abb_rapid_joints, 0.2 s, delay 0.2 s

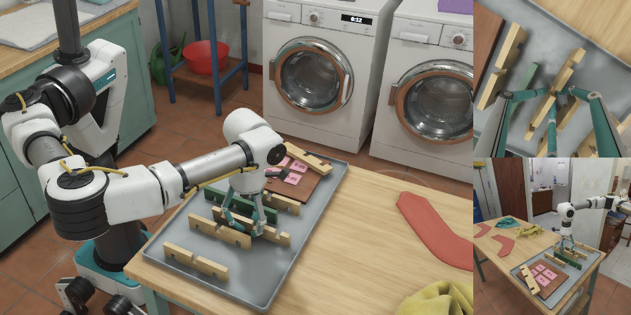R joints 108 33 -99 96 -84 85 -26, 549 -61 24, 0 0 -100, -3 -100 0, 21, tips 0 -17 199, 14 8 199, -14 8 199. Torso joints 218. Base. Camera 903 -744 857, -38 68 -62, 89 46 -4
MoveAbsJ [107.7,33.4,-98.7,96.1,-84.3,84.9,-26.1], vmax, fine, tool0;
g_MoveTo 21.0;
Set_thumb [0.0,-17.3,199.4];
Set_index [14.4,8.5,199.4];
Set_middle [-14.3,8.5,199.3];
Set_torso [218.2];
Set_base [0.0,0.0,0.0];

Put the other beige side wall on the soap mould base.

g_MoveTo 12.9;
Set_thumb [0.0,-19.3,199.8];
Set_index [7.9,4.1,199.4];
Set_middle [-7.9,4.1,199.3];
Set_base [-0.1,0.2,0.0];
